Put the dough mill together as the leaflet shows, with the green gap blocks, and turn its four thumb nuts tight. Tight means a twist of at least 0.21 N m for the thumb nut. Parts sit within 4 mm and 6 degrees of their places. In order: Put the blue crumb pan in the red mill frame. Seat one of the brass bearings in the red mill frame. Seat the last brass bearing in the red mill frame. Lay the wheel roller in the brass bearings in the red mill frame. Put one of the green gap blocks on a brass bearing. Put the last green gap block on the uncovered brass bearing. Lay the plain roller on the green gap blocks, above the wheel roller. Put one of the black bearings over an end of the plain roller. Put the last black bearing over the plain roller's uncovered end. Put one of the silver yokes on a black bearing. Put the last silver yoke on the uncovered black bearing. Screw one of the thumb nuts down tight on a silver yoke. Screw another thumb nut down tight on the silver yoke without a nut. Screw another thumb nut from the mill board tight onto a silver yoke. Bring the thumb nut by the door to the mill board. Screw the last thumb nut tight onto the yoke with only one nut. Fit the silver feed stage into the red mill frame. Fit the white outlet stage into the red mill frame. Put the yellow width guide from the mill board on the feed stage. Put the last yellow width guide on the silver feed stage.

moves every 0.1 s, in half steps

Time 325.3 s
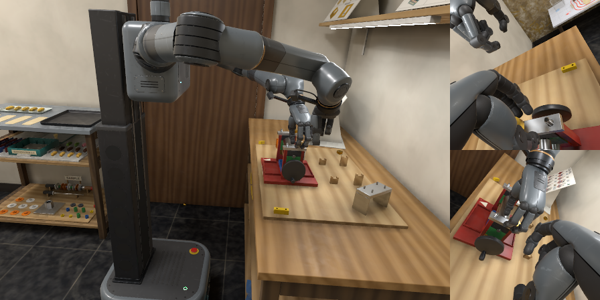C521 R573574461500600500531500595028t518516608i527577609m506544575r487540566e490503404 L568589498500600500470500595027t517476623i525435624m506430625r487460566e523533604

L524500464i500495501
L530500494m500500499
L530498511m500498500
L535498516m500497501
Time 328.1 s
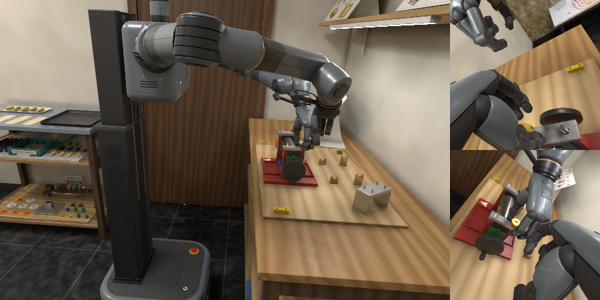C521 R573574461500600500531500595028t518516608i527577609m506544575r487540566e490503404 L573589496499600500470500595033t521480624i526431625m506432624r487460566e525533599

L541498511t494496500
L538500506t494493499m500499500
L515500526t496491499
L489500549t499495499e485492546
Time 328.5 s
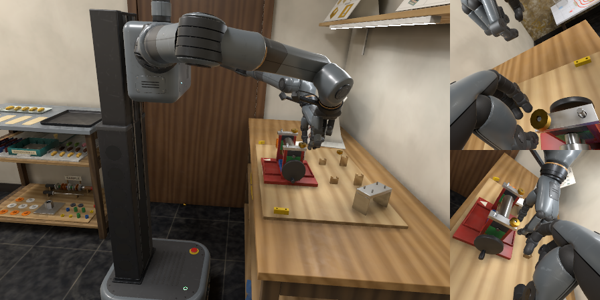C521 R574574461500600500531500595028t518516608i527577609m506544575r487540566e490503404 L579589501500600500470500595027t515475623i526431625m506430624r487460566e526532599

L473498539t501500500
L467498509t502502500
L463504492
L463504492i499512498
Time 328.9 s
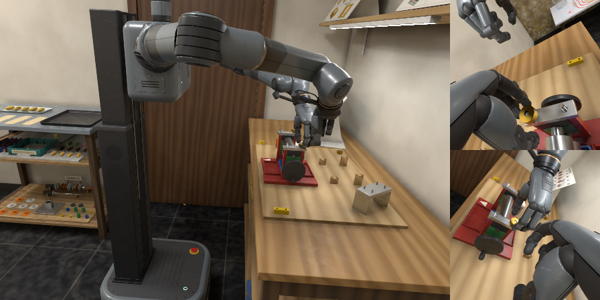C521 R573574461500600500531500595028t518516608i527577609m506544575r487540566e490503404 L573589502501600500470501595034t517476623i526423626m506428625r487460566e523532605

L461502493i499513498
L459502491i499512497m500505499
L480502471i499508498m500509498
L507500452i500499500m500511497
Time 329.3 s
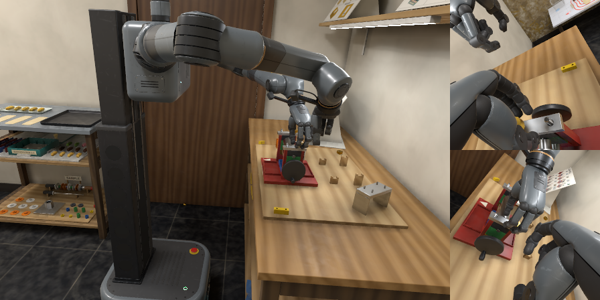C521 R573574461500600500531500595028t518516608i527577609m506544575r487540566e490503404 L568589498500600500470500595026t517476623i525436623m506430625r487460566e523533604

L524500466i500495501
L528502496m500501500
L520498521i500497501m500498501
L515498534
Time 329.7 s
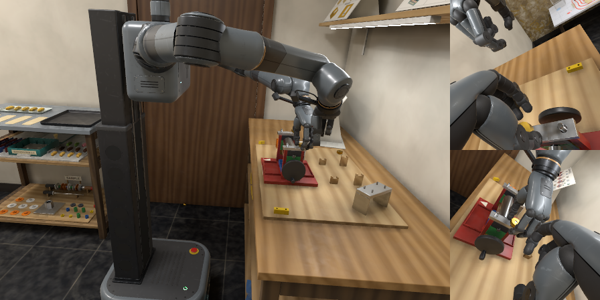C521 R573574461500600500531500595028t518516608i527577609m506544575r487540566e490503404 L573589498500600500470500595030t519477624i526431624m506432624r487460566e525533600

L509500525t496498500
L502502509t498499500
L500500500
Lt501500500
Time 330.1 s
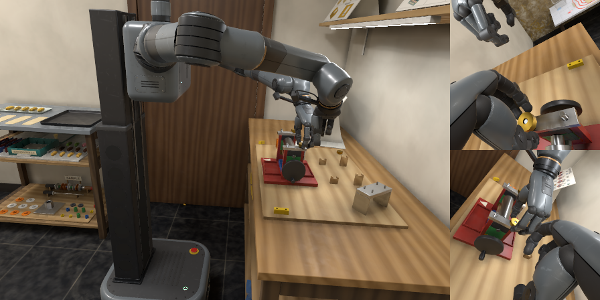C521 R573574461500600500531500595028t518516608i527577609m506544575r487540566e490503404 L573589500500600500470500595029t516476623i526430625m506431624r487460566e524533602

Lt501500500
hold
Lt500495500i500505500m500504500
hold
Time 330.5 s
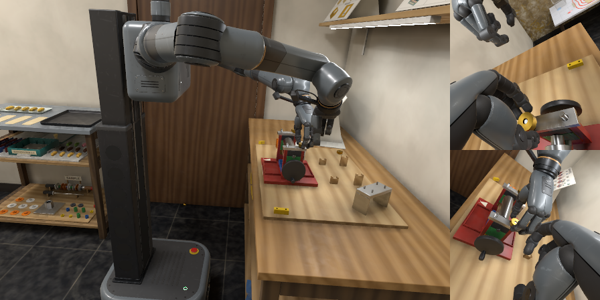C521 R573574461500600500531500595028t518516608i527577609m506544575r487540566e490503404 L573589500500600500470500595025t517474624i525432625m506432624r487460566e524533602

Li500505500m500505500
Lt500501500i500501500m500501500
Lt501488497i500506498m500505498r500500499
Lt503476492i499511496m500510495r500500497
Lt504468488i499516495m500514494
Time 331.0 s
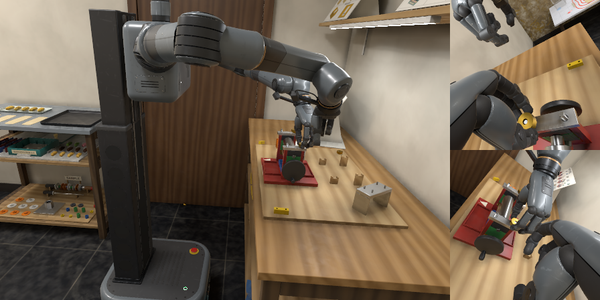C521 R573574461500600500531500595028t518516608i527577609m506544575r487540566e490503404 L573589500500600500470500596019t517471623i525435624m506435624r487460564e524533602

Lt504470488r500500497
L500498500500514500500t504470488m500515494r500500497
L500498500500534500500i499516495
L500498498500550500500r500500497
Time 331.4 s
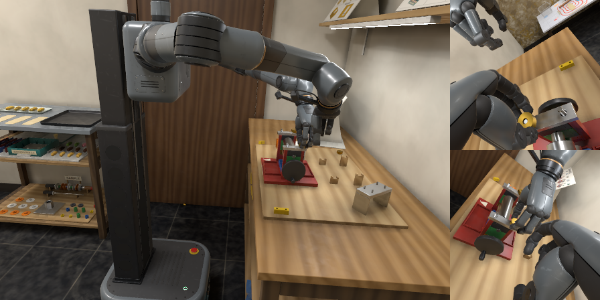C521 R573574461500600500531500595028t518516608i527577609m506544575r487540566e490503404 L574589500500600500486500599018t518470623i525435625m506435624r487460561e525532601

L500498498500556500500t502478492i499513496m500511496
L498498498500556500500t501480493i499512496m500509496r500499497
L497498497500556498500t500478492e514492458
L497498497498558498500t500475491i499514496m500510496r500499498
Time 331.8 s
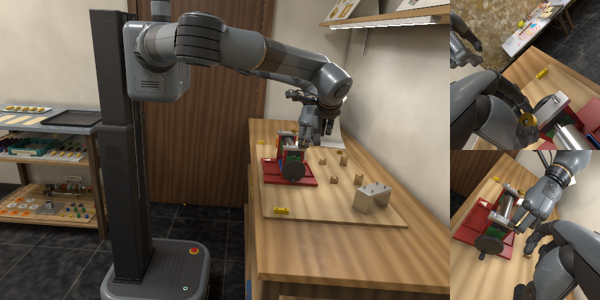C521 R573574461500600500531500595028t518516608i527577609m506544575r487540566e490503404 L574590500500600500527500596018t520470623i525435624m506436624r487459558e528531593

L497498497498558500500t499472489i499515495m500511495r500499499
L495498497500546500500t499471488i499516495m500512495r500499499
L495498497500524500500t498471488r500499499
Lr500499499
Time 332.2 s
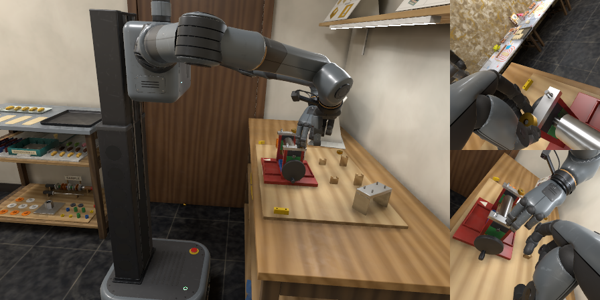C521 R574574461500600500531500595028t518516608i527577609m506544575r487540566e490503404 L574589500500600499551501586017t521470623i525435625m506437623r487458557e530530584

hold
hold
L496496499t497484495i499508498m500506498
Lt500499500i500499500m500501500
Lt500501500m500499500
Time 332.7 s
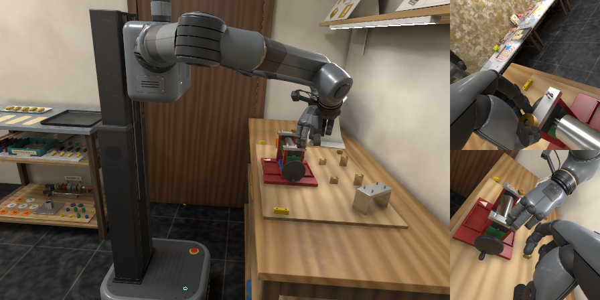C521 R573574461500600500531500595028t518516608i527577609m506544575r487540566e490503404 L574589500500600499551501586020t522472624i525435625m506437624r486457556e530530584

L496496499502496500500t500501500i500498500m500498500
L498500500502464500500t499501499i500498500m500498499
L502502502502430500500t500501499i500497500m500497499e489500569
L501502504500414500500m500498500
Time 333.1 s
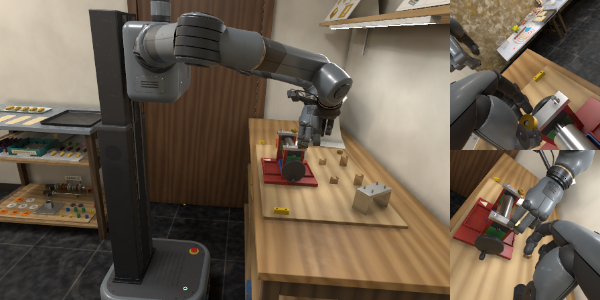C521 R573574461500600500531500595028t518516608i527577609m506544575r487540566e490503404 L574589500500600501520499598026t521475623i525432625m506434623r486457556e528530591

L500500502500416500500i500498500
L496500499498446500500t498501500m500499501r500501504
Lm500499500r500502504
Lm500499500
